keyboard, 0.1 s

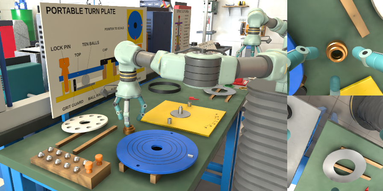R 591 249 1382, -1 100 0, -54 -1 -84, 142, tips 0 -82 147, 71 41 147, -71 41 147. L -51 368 844, 1 100 1, -82 0 57, 58, tips 0 39 146, 32 -19 146, -32 -18 146. Base. Camera 424, 0 31 95, 100 -1 0

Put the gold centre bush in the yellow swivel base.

R> d2 f1 w3 L> z4
